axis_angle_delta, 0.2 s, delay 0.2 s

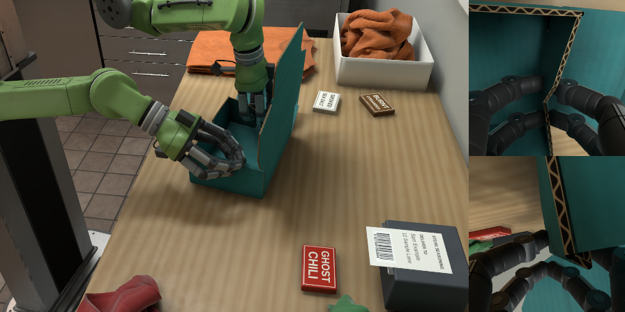R 523 -112 76, 87 4 -49, 3 99 14, 5, tips 18 -3 143, 18 17 143, -18 5 147, -18 -5 147. L 519 114 42, 14 14 -98, 1 99 14, 0, tips 17 4 146, 18 -9 141, -18 -7 139, -18 7 141. Base. Camera 709 -727 613, -22 75 -63, 96 28 0

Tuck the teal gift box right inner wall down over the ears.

right position: 0.1 0.0 -0.3; rotation: 0.92 -0.34 -0.21 0.2; gripper: 0.0; thumb: 0.0 1.3 -0.7; index: 0.0 -1.5 -0.6; middle: 0.0 -3.4 -2.0; ring: 0.0 3.3 -2.0
left position: 0.0 0.0 -0.1; rotation: -0.63 -0.67 0.40 0.1; thumb: 0.0 -1.5 -0.8; index: 0.0 1.3 -0.6; middle: 0.0 1.1 -0.5; ring: 0.0 -1.3 -0.7
base: 0.0 0.0 0.0
